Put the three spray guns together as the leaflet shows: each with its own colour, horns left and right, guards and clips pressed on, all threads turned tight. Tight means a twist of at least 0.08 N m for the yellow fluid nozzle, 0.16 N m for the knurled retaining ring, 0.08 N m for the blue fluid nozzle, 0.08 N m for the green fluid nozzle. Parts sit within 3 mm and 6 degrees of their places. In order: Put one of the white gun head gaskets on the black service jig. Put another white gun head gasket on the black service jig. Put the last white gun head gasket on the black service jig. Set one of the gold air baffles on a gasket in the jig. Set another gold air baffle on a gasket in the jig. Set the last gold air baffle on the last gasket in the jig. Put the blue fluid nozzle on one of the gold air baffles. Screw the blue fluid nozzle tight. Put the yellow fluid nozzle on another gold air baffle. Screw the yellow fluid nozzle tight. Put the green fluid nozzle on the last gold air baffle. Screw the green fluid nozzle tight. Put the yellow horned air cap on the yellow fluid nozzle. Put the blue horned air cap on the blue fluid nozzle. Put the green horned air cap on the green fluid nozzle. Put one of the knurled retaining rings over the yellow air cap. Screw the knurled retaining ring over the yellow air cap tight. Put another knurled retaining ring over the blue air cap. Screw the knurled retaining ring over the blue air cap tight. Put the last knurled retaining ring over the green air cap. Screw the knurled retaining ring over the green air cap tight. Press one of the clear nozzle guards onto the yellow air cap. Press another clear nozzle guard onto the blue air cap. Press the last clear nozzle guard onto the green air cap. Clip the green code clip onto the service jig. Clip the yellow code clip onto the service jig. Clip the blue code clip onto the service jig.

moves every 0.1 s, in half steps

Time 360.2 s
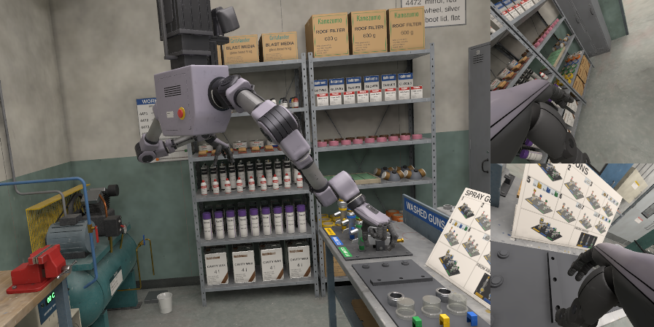C508 R598618557500600500584500445056t515511624i524582626m505582625r489540566l473538560e523516542 L464569786500600500424500435096t515512623i526395624m505394625r484394622l460398603e371544744

R494528393500508500500
R496528394500506500500
R496528394500506500500
R495528400499508498500
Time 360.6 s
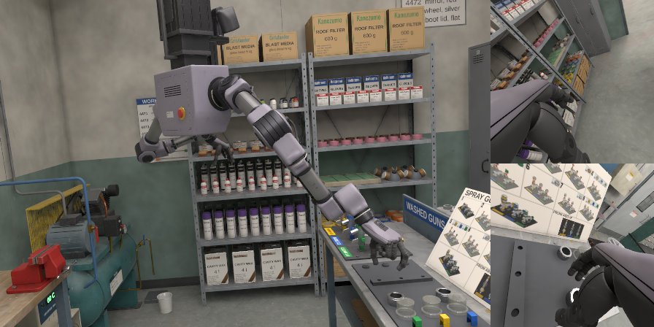C508 R597625533500600501581501441056t515511624i524582626m505582625r489540566l473538560e518520542 L464569786500600500424500435096t515512623i526395624m505394625r484394622l460398603e371544744

R497528416499508498500
R499532437499506498500
R501530469
R498528491498502501500
